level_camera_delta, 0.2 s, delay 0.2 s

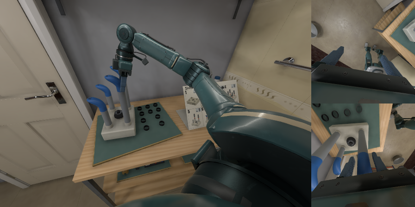R -158 217 440, -26 96 -9, 35 1 -94, 52. L -510 54 7, 0 100 0, 75 0 66, 110. Base. Head -41 36. Camera 550, 0 58 81, 100 0 0

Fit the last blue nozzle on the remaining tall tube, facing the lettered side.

R504486501500500500499 L500500500 B500500500
